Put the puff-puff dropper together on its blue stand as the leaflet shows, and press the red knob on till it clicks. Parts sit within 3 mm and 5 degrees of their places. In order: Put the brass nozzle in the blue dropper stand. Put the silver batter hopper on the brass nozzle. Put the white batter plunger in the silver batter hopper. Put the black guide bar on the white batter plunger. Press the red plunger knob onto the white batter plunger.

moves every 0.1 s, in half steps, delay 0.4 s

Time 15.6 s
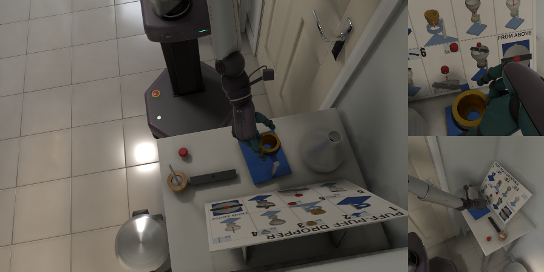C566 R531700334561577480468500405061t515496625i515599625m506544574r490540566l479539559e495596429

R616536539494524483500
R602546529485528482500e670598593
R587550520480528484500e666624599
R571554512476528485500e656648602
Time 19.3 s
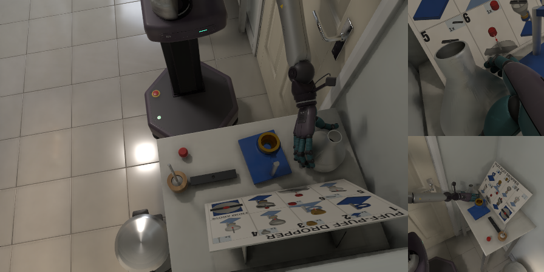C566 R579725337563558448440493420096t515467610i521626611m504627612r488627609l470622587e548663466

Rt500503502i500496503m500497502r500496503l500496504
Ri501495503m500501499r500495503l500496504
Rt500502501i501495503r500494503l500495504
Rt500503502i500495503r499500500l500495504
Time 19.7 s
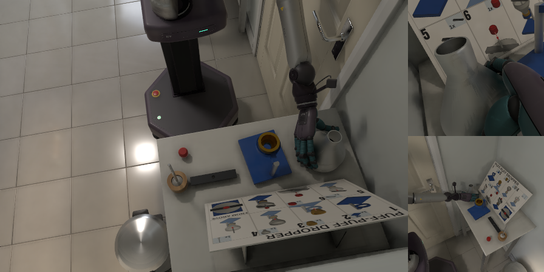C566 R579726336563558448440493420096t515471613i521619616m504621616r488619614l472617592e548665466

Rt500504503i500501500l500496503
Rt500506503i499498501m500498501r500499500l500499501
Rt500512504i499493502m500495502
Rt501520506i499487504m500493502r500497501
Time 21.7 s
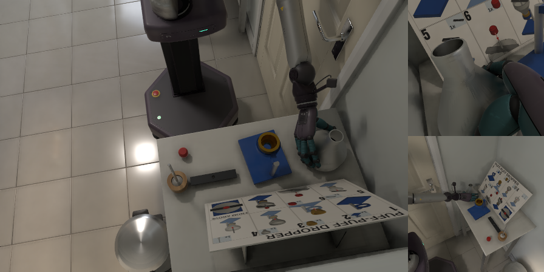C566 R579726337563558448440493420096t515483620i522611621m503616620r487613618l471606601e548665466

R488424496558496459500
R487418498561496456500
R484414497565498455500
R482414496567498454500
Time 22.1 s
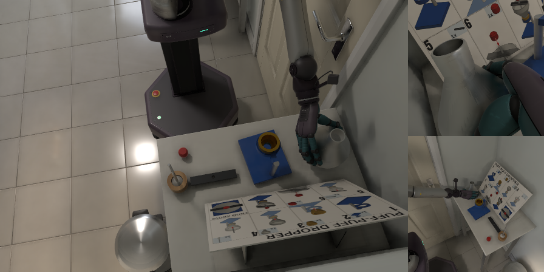C566 R579717336567559455440507420096t516483620i522611621m503616620r487613618l471606601e544642457

R478418497568500452500t498518504i497483505r502496502
R473424496568504452500
R470428497568506450500
R468432498568508450500m501494501r501494502
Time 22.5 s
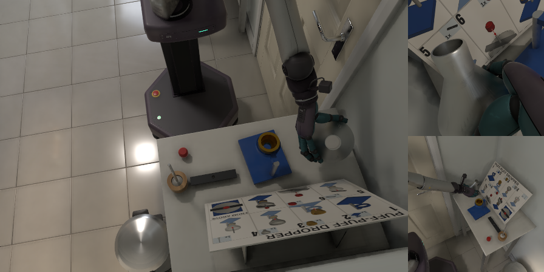C566 R577708336579555472446540426096t515483620i522611621m504616619r487613618l471606601e520612433

R466436499568508450500
R463440498566510451500
R460442499565510449500
R456446500564512447500
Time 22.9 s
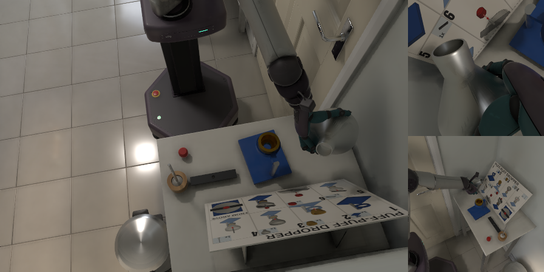C566 R574693336592537489462580453096t515483620i522611621m504616619r487613618l471606601e500603421

R454448501564514447500
R449452500564516445500
R448454501562516446500
R443458500559516444500e452510470
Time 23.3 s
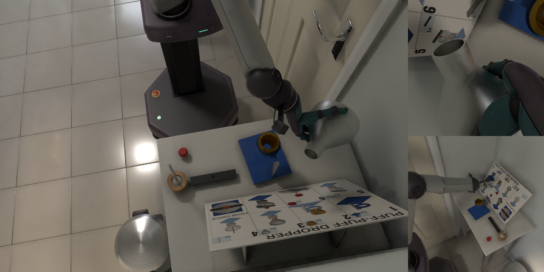C566 R570684335598517493482597483096t515483620i521611621m503616619r487613618l471606601e489602414

R439460501557518443500t497517504m502494502r502493502e454510471
R435466501556518441500e452514470
R430474500554518440500e449518467
R426482499551518437500e449524462
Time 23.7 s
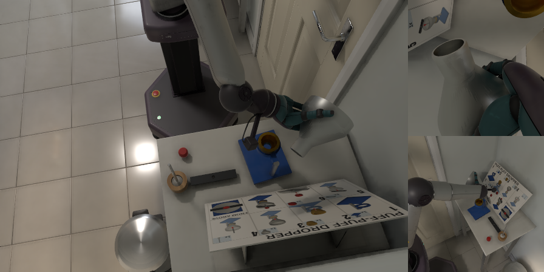C566 R562674335598488485515596522096t515483620i521611621m503616619r487613618l471606601e480603408

R424492500548518435500
R424504500547516434500
R429516501544514435500
R439530501539512441500
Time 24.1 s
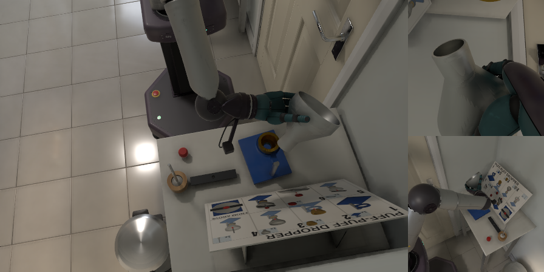C566 R552667334588466467546575547096t515482620i522611621m504615620r487612618l471606601e472604404

R454538501532510449500
R471538501522508459500
R484532503515506470500
hold
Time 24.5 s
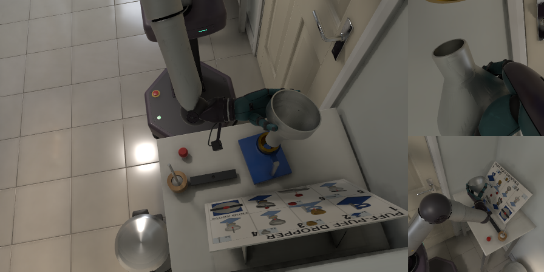C566 R540667333569449448572539557096t515482620i522611622m504615620r487612618l471606601e464610397

R497508503
hold
hold
hold
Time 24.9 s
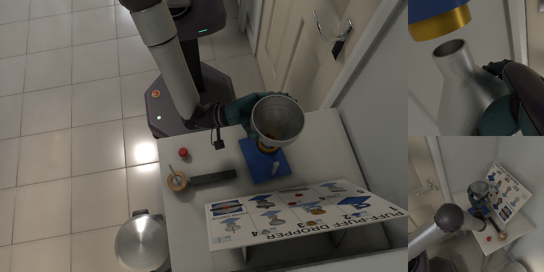C566 R533672333552443437581511557096t515482620i522611622m504615620r487612618l471606601e459620388

R499508503498500501500
R499518503
R499528503
R501530502498500501500e510524486
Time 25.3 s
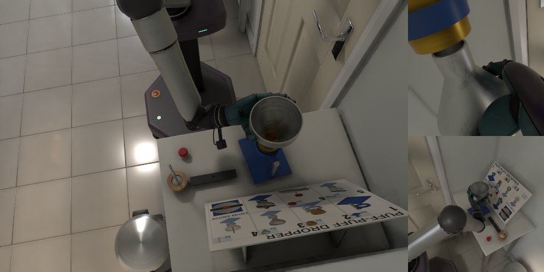C566 R533674333550442435582507557096t515482620i522611622m504615620r487612618l471606601e459622387

R499532503
R499532503
R498532501
R498530501
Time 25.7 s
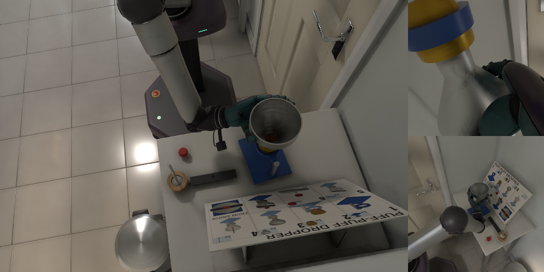C566 R533677333550442436582508557096t515482620i522611622m504615620r487612618l471606601e459623386

R500520500
Rt498516504m501495501
R499502503
hold
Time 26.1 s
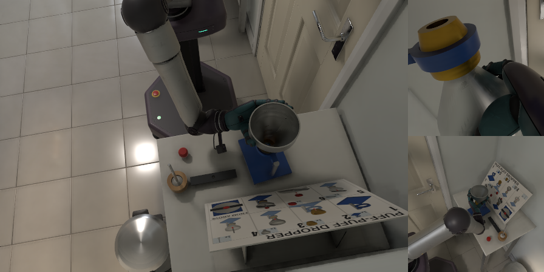C566 R533682333550442436582508557096t515482620i522611622m504615620r487612618l471606601e460628383

hold
Rt499508502i498492502m501498500r501496501
Rt500501500i500500501m500500501r501500500
Rt500498499i500502499m500502499r500502499l500502498
Rt500495498i500503498m500504497r500504497l500504497
Rt503491495i500509492m500510492r500511492l500511492
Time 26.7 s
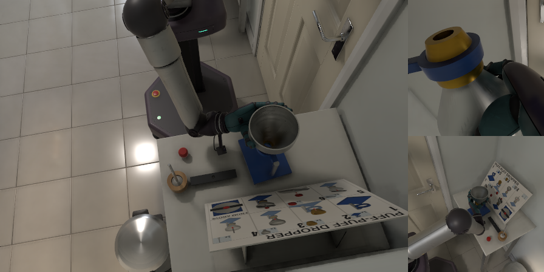C566 R533684333550442436582508557096t515482620i522611622m504615620r487612618l471606601e460630382

Rt499485487i499518483m500511491r500514490l498516485
Rm500509492l498514486
Rt498494492i499507492r500508494
Rt500499498i500501500r500504496
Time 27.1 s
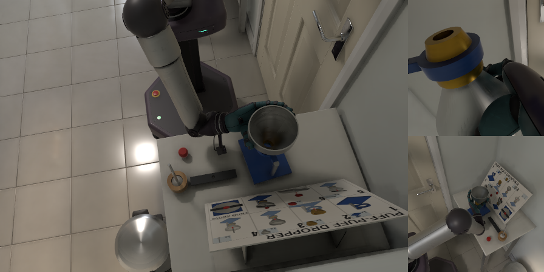C566 R533684333550442436582508557096t516477618i522615620m504619618r488616616l471609599e460630382

Ri500499502
R494498508
R484498520
R469496540
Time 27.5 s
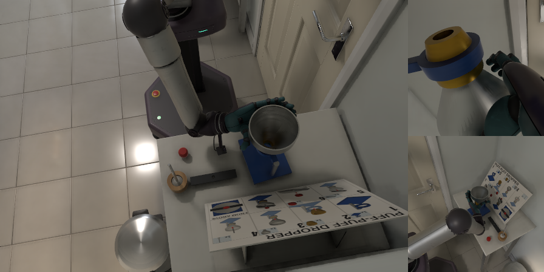C566 R533684333550442436582508557096t515463606i521631605m504630608r488630606l469625584e460630382

R454496558
R444494572
R439494577500500500500e459476516
R444494572e453480516
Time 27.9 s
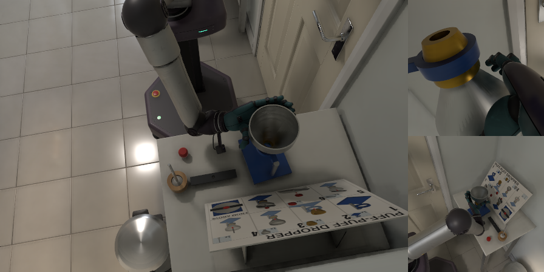C566 R532684334550442436582508557096t515464606i521630607m504630608r487631604l469625583e460630382

R454496558e458486512
R467496541
hold
hold
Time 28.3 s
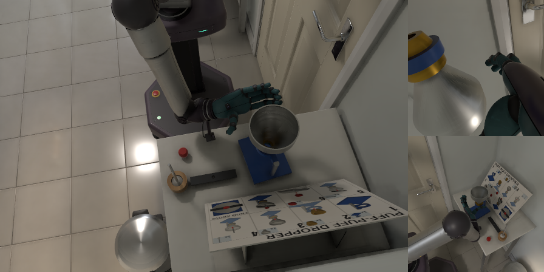C566 R523684345550442436582508557096t515464606i521630607m504630608r487631604l469625583e455626385

hold
hold
hold
Rt500502503i501497504m500499501r500498501
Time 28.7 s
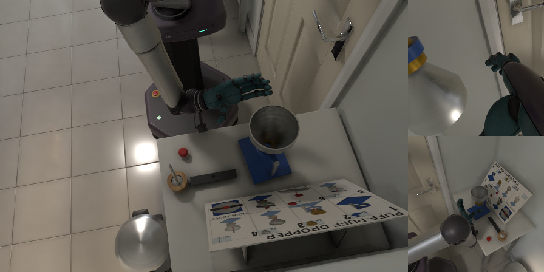C566 R518683351550442436582508557096t515464606i521630607m504630608r487631604l469625583e450624386

Rt501508509i502490510m501494506r499482508l501493508
Rt501516513i502478515m502486512r500435504l503462522
Rt500519513i502480513m502486512r502419477l507426508
Rt500516508i501487507m501483510r503438453l509426470
Ri500494503l506458457
Rt499504501i500497501m500493503l502490469
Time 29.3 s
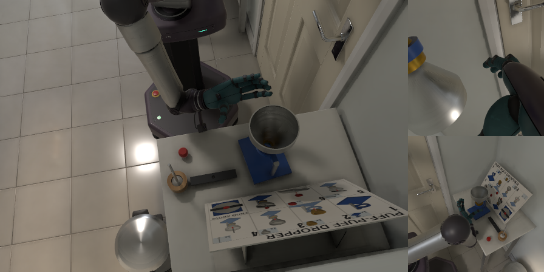C566 R518683351550442436582508557096t516469612i522624614m505626612r487617611l470620589e449624387

hold
Rr500500498
Rl501500499
hold
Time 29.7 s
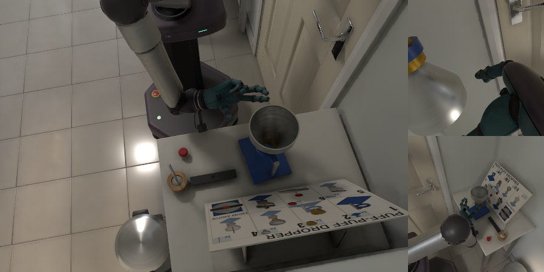C566 R518683351550442436582508557096t516488623i523605625m506608624r490541569l478539566e449624386

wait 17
R487492506492500507500t500506502i500498500m500496500
R474484511482500515500t500519502i500489500m500488500
R450474515467502528500m500488500
R434468516456502538500i500493499m500488500
R421466510448504545500t500510499i500491499m500488500
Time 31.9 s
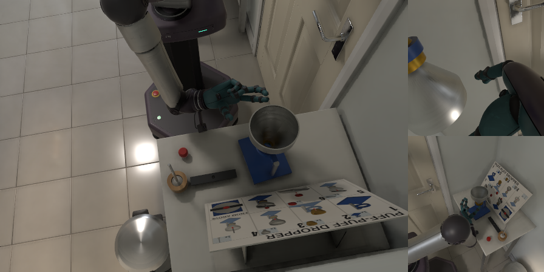C566 R518683351550442436582508557096t515488622i524604625m506606625r490540566l479539560e449624386

R415468505442504549500t500513500i500488500m500488500
R413470499441504549500t500513500i500488500m500488500
R413474493439504550500t500509500i500488500m500488500
R416476488439502550500t500502500i500495500m500490500
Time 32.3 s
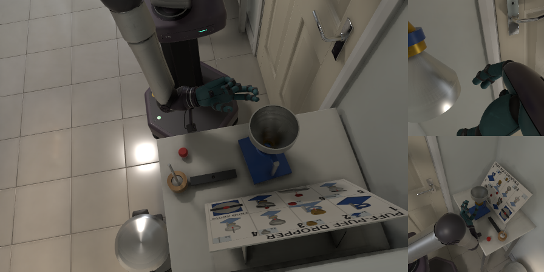C566 R514681353555440442581522555073t515505625i523592626m506595625r490540566l479539560e448617392

R418480483439502552500t500502500i500495500m500495500
R422482480439504552500t501500500i500499500m501500500l500500499
R425484479439504552500t501510498i500494499m500497499r500500498l500500498e513466546
R426486474439504550500t500504499i500498499m500497499r501500500l500500499
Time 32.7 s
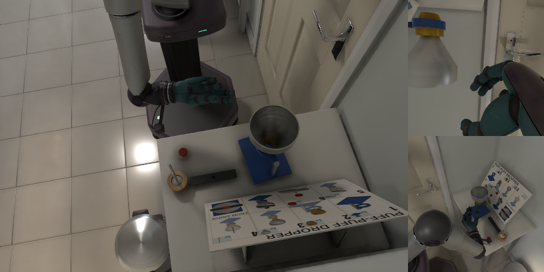C566 R501676354570441460571558540045t515519624i523579625m506579625r490540566l479539560e447606402

R427488472439504550500t501512497i500494499m500493498r500500498l500500498
R430490468439504550500t500496501i500501501m500501501r500500501l500500501
R432494468439504552500
R435496465439504552500
